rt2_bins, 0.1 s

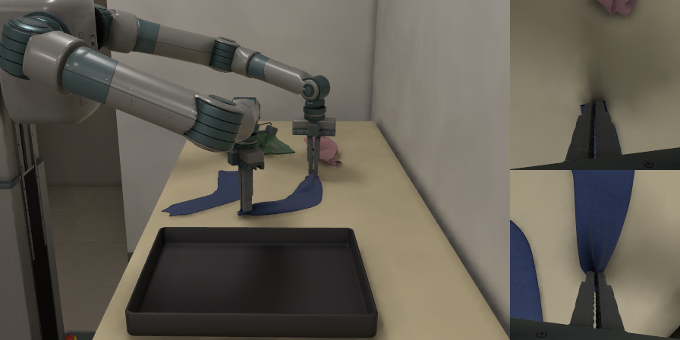R 520 -4 30, 0 0 -100, 46 -89 0, 4. L 718 285 30, 0 0 -100, 99 -13 0, 4. Base. Camera 587 -1516 653, -3 94 -33, 100 3 -1

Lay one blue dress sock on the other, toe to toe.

0 122 129 140 128 128 130 255 121 130 140 129 129 130 242 128 128 128
